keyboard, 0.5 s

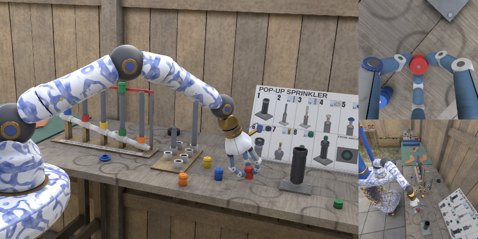R 248 525 1209, 42 89 16, -10 22 -97, 24, tips 0 -19 145, 17 12 145, -18 10 146. Base. Camera 581, 1 28 96, 100 -3 0

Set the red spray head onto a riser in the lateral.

> a92 r54 w40 q6 x14
